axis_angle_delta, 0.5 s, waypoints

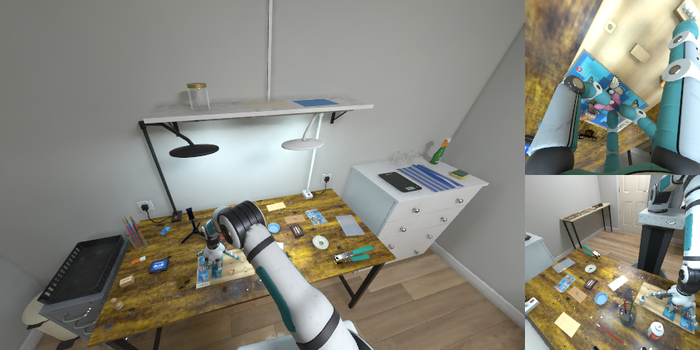R 576 319 36, -6 5 -100, -97 24 7, 20, tips 0 -18 132, 108 -35 133, 11 15 133, -10 14 133, -109 -36 133. Base. Camera 31 173 943, 82 -15 -56, -18 -98 0

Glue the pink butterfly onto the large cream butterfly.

position: 0.4 -0.3 -0.2; rotation: 0.08 0.00 1.00 7.9; gripper: 1.9; thumb: 0.0 0.2 0.0; index: 0.1 -0.1 -0.1; middle: 0.0 -0.1 0.0; ring: 0.1 -0.1 -0.1; little: 0.0 0.0 0.0
base: 0.0 0.0 0.0
